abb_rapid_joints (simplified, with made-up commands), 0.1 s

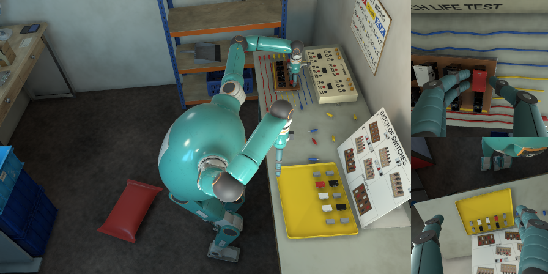R joints 8 139 67 105 -35 104 152, 319 -190 1153, 0 0 -100, 0 100 0, 126, tips 0 -75 146, 12 74 147, -12 74 147. L joints 132 122 -112 98 -82 83 -82, 382 586 868, 0 4 -100, 12 -99 -4, 33, tips 0 25 145, 12 -24 146, -12 -25 147. Torso joints 368. Base. Camera 315 -1017 2188, -20 64 -74, 98 17 -12
T_ROB_R: MoveAbsJ [8.5,139.4,66.8,104.9,-35.1,104.1,152.1], v10, fine, tool0;
T_ROB_R: g_MoveTo 126.1;
T_ROB_R: Set_thumb [0.0,-74.9,145.6];
T_ROB_R: Set_index [11.5,73.6,146.7];
T_ROB_R: Set_middle [-11.5,73.6,146.7];
T_ROB_L: MoveAbsJ [132.2,121.6,-112.5,98.1,-82.0,82.7,-82.0], v10, fine, tool0;
T_ROB_L: g_MoveTo 32.6;
T_ROB_L: Set_thumb [0.0,25.1,145.2];
T_ROB_L: Set_index [11.5,-24.4,146.5];
T_ROB_L: Set_middle [-11.5,-24.7,146.5];
Set_torso [367.8];
Set_base [0.0,0.0,0.0];

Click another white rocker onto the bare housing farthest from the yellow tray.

T_ROB_L: MoveAbsJ [132.3,121.7,-111.8,98.0,-81.9,83.4,-82.0], v30, fine, tool0;
T_ROB_L: g_MoveTo 34.8;
T_ROB_L: Set_thumb [0.0,26.2,145.4];
T_ROB_L: Set_index [11.5,-25.5,146.4];
T_ROB_L: Set_middle [-11.5,-25.6,146.5];
